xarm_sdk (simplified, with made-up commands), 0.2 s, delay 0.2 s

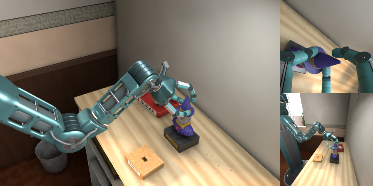R 657 169 179, 80 -1 -61, 30 -87 40, 37, tips 0 -28 152, 19 11 150, -26 15 153. Camera 408 -479 752, 10 78 -62, 99 -12 1
arm.set_servo_cartesian([657.0, 168.6, 178.9, 146.4, -43.3, 43.4])
arm.set_gripper_position(210)
arm.move_thumb(0.0, -28.1, 152.4)
arm.move_index(18.7, 10.8, 150.2)
arm.move_middle(-25.9, 15.0, 152.9)

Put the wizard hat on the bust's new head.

arm.set_servo_cartesian([641.3, 168.6, 221.3, 146.5, -43.9, 42.8])
arm.set_gripper_position(366)
arm.move_thumb(0.0, -42.7, 152.4)
arm.move_index(35.6, 20.9, 152.2)
arm.move_middle(-37.9, 21.5, 152.8)
